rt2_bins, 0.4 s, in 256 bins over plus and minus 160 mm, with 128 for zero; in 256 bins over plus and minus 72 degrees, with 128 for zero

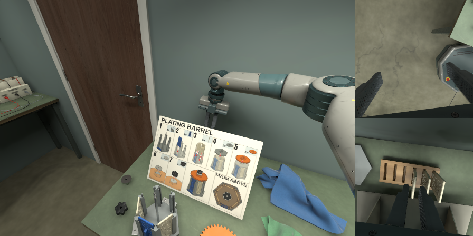R 736 -211 163, 2 4 -100, -51 -86 -5, 20. L 401 521 372, 0 0 -100, 0 -100 0, 128. Base. Camera 144 -5 624, 84 -7 -54, -8 -100 0

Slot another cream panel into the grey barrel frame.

0 128 129 107 128 128 128 216 128 128 128 128 128 128 0 128 128 128
